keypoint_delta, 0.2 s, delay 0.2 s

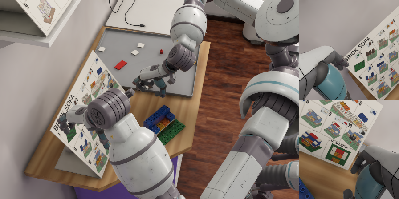R 7 1092 1005, -1 100 -2, -92 0 39, 28, tips 24 25 134, 25 92 135, 9 54 92. L -189 880 630, 0 100 0, 87 0 -49, 119, tips 21 14 152, 30 -130 154, 6 -130 154. Base. Camera 1183, 0 75 66, 100 -1 0

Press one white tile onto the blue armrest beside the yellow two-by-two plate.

R493534587511499513495500487t500500500i500500500m500500500 L500500500500500500500500500
